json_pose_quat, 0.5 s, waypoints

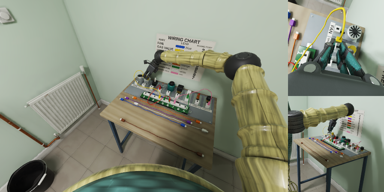R 967 8 124, 19 43 -88, 90 -43 -1, 15. Base. Camera 133 2 684, 72 2 -69, 3 -100 0
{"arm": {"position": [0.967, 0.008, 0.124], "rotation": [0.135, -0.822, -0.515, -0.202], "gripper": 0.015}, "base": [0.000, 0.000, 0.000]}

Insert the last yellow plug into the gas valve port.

{"arm": {"position": [0.966, 0.008, 0.105], "rotation": [0.135, -0.822, -0.515, -0.204], "gripper": 0.008}}
